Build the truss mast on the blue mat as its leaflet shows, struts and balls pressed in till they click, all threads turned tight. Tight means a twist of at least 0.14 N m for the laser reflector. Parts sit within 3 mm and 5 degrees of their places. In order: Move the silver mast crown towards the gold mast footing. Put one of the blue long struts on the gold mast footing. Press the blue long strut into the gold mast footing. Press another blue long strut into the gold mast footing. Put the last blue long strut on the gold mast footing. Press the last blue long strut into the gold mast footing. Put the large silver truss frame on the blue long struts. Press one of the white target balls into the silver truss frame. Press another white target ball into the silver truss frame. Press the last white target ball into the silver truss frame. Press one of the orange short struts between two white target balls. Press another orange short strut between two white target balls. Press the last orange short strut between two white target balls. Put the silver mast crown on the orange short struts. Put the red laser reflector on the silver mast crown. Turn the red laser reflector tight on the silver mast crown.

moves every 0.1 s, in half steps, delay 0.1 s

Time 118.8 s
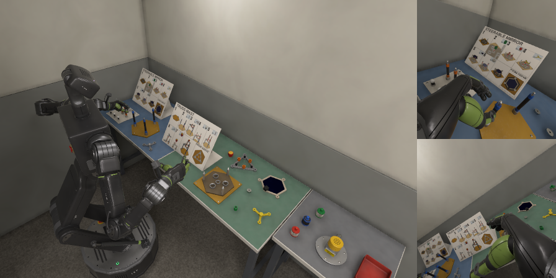C538 R469690448469530590594500533096t515488623i521606624m504606625r487607622l472604602e416737397 L364746637574566511516498401029t515475624i524432626m507431625r490460566l479461560e266702571

L507508507499504514500e508500519
hold
hold
hold
L510508503
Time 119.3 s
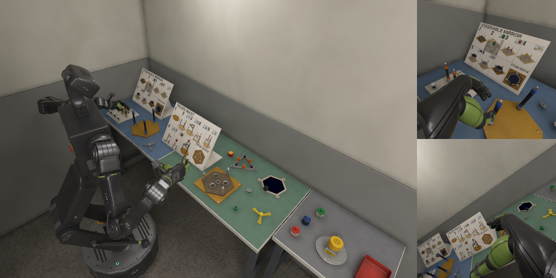C538 R469690448469530590594500533096t515488623i521606624m504606625r487607622l472604602e416737397 L364747638570570509514499401029t515475624i524432626m507431625r490460566l479461560e267702573

L518516505500498498500e516532505
L524520506e518546502
L526522504e522550500
L526522504e524548500
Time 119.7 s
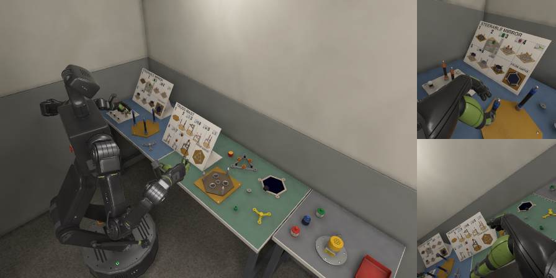C538 R469690448469530590594500533096t515488623i521606624m504606625r487607622l472604602e416737397 L368751639571570510515499401029t515475624i524432626m507431625r490460566l479461560e271710574

L524520504
L516514503
hold
hold
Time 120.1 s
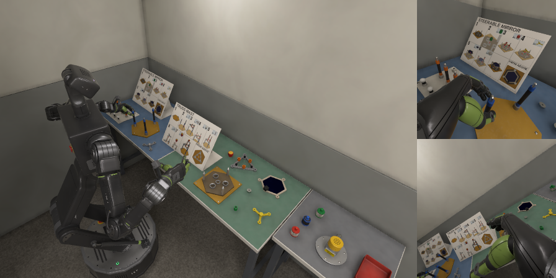C538 R469690448469530590594500533096t515488623i521606624m504606625r487607622l472604602e416737397 L372754639571570510515499401029t515475624i524432626m507431625r490460566l479461560e274715575

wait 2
Lt500495500i500506500m500505500
hold
Li500507500m500505500
Lt500496500i500507500m500505500
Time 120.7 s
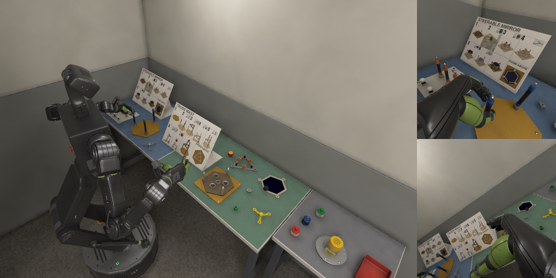C538 R469690448469530590594500533096t515488623i521606624m504606625r487607622l472604602e416737397 L372754639571570510515499401019t515471624i524438626m507436625r490460566l479461560e274715575

Lt500496500i500507499m500505500
Lt500496500i500507499m500505500
Lt500496500i500506500m500505500
Lt500501500i499500500m500505500
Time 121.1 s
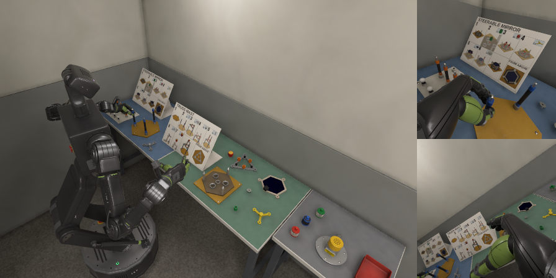C538 R469690448469530590594500533096t515488623i521606624m504606625r487607622l472604602e416737397 L372754639571570510515499401011t515468625i524444626m507441625r490460566l479461560e274715575

Lm500506500
Lt500494499i499504499m499501499
Lt501488497i500507498m499502498r500500498l500499498
Lt500490498i500505499m499500499r500500497l500500497
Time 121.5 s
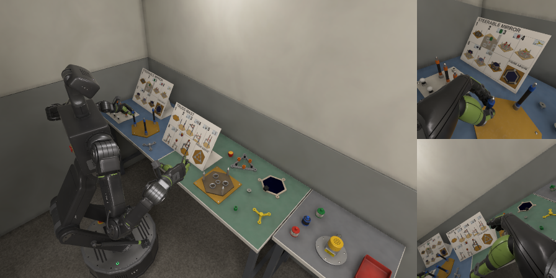C538 R469690448469530590594500533096t515488623i521606624m504606625r487607622l472604602e416737397 L372754639571570510515499401010t515469625i524445626m506444626r490460566l479461560e274715575

Lt500492498m500502499
Lt500493498r500500497l500500498
Li499505498r500500497l500499498
hold
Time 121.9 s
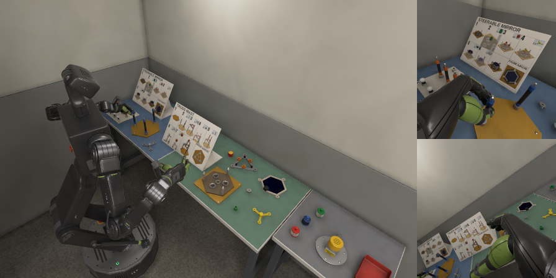C538 R469690448469530590594500533096t515488623i521606624m504606625r487607622l472604602e416737397 L372754639571570510515499401009t515468625i524445626m506443625r490460561l478460555e274715575

Lt501492498r500499498l500499498
hold
Li498505498
Lt501489497i498507498m500503498r499499499
Lt502481493i497511496m499507496
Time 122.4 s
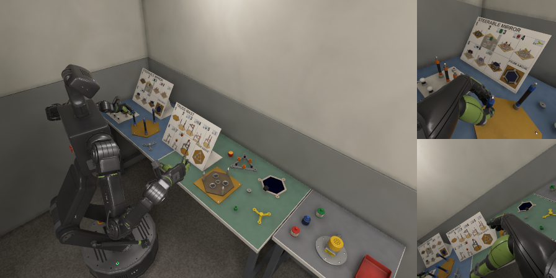C538 R469690448469530590594500533096t515488623i521606624m504606625r487607622l472604602e416737397 L372754639571570510515499401009t515468625i524445626m506443625r490459560l478460554e274715575

L500502502t503472489i496515494m499511494r500499499l500500499
L500508502t503470487i496516493m499512494r500499498l500499498
L500514502
L500522500t503469486i497518492m499512494r500499498l500499498
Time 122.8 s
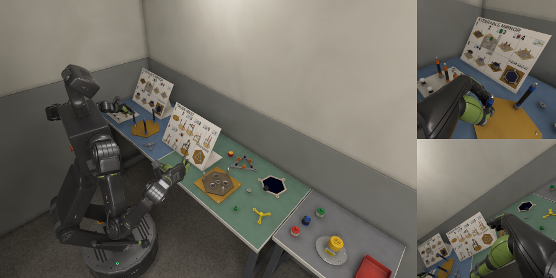C538 R469690448469530590594500533096t515488623i521606624m504606625r487607622l472604602e416737397 L372755639571569510515500401006t516466624i523446626m506444624r490458558l478459552e274715574

L500528500t503470487
L498532502t502470487
L498532504i497517493m500513494r500500499
L498532502
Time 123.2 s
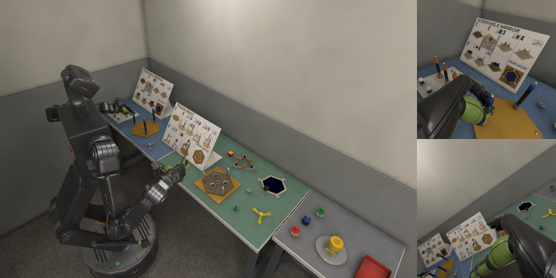C538 R469690447469530590594500533096t515488623i521606624m504606625r487607622l472604602e416737397 L372756639572569511514501401005t518466624i524447626m504445624r490457556l478458551e274717574

hold
Lt499470487i493513494
hold
L498520502
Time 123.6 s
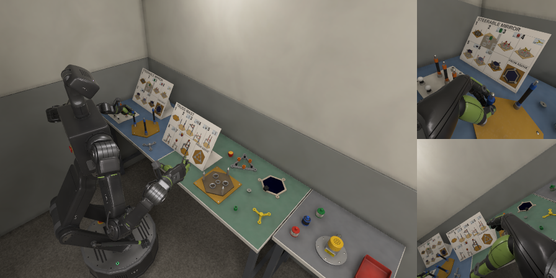C538 R469690448469530590594500533096t515488623i521606624m504606625r487607622l472604602e416737397 L372757639571569511514500401003t520465624i524448625m503445624r490457556l478458551e275717574

L498514502i497515493
L498504502
L498496502
L498488502
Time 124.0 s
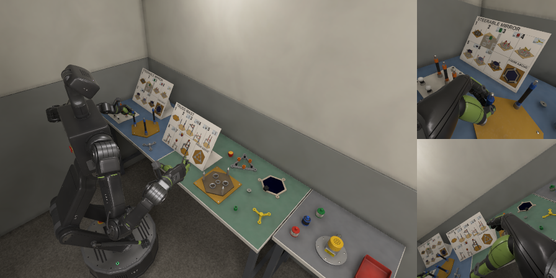C538 R469690448469530590594500533096t515488623i521606624m504606625r487607622l472604602e416737397 L372757639571570510514499401003t520465624i527449625m503445624r490457556l478458551e274717574

L498486502
hold
Lt500470486
hold
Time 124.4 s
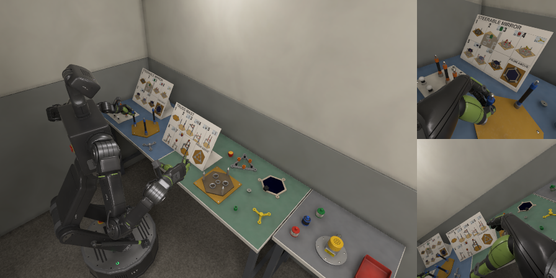C538 R469690448469530590594500533096t515488623i521606624m504606625r487607622l472604602e416737397 L372756639570571509515498401003t520465624i527449625m503445624r490457556l478458551e274716574

Lt500476491i494511495m502511495
L498494502t500492498i498503499m501503499
L498500502t500501500i501499500m499499500
Lt500503500i502497500m499497500
Lt500504499i501496499m499495500
L500502500t497510499i500484499m500487500r500501502l501502502
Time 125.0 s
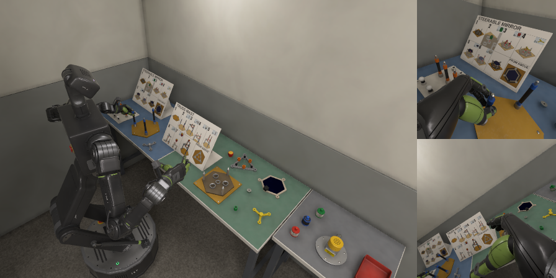C538 R469690448469530590594500533096t515488623i521606624m504606625r487607622l472604602e416737397 L371756639571570510515499401009t520469625i528446625m503443624r490457556l478458551e274717574

Lt495510500i498485500m502490501r500502506l500501503e498494504
L502500500t496504500i497489501r500501504l501502506
Li497497501m502498501r500501503
Lt499497500m502499500r500500502l500500502
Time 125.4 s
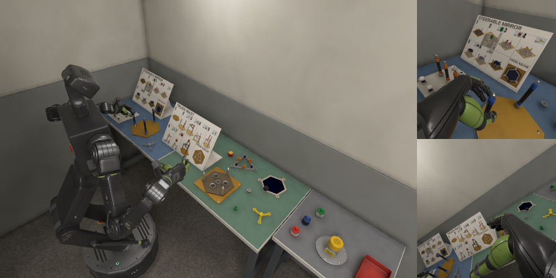C538 R469690448469530590594500533096t515488623i521606624m504606625r487607622l472604602e416737397 L371757639571570510515499401030t516477624i525431625m505432625r490459561l479461556e274716574

Li499501500l500500502
Lr500500502e505518488
Lr500500502l501501502e513546469
Lr500500502e524566456
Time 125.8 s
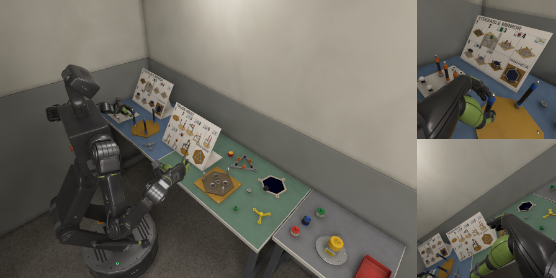C538 R469690448469530590594500533096t515488623i521606624m504606625r487607622l472604602e416737397 L371757639571570510515499401028t515475624i524432626m506432625r490459563l478461558e275720571

Lr500500502l500500501e532574451
L500500500e540574451
Lr500501501e548572452
Le558570453
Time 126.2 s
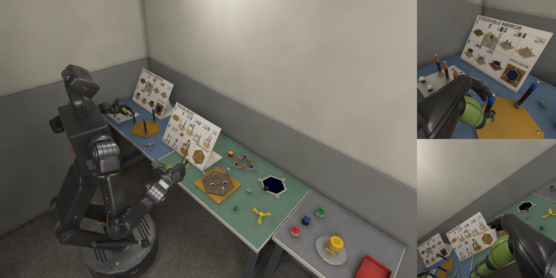C538 R469690448469530590594500533096t515488623i521606624m504606625r487607622l472604602e416737397 L371757639571570510515499401028t515475624i524432626m507432625r490459565l478461559e283736561

Le568568454
Le576564456
Le584558459
Le592552462
